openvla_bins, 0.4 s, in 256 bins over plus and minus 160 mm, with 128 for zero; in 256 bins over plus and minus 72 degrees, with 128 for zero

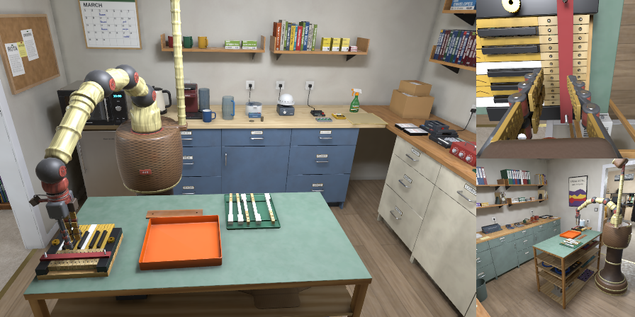R -590 287 1093, -1 90 44, 10 44 -89, 33. Base. Camera 853, 2 -91 -42

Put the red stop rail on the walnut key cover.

119 138 122 128 128 128 64 128 128 128
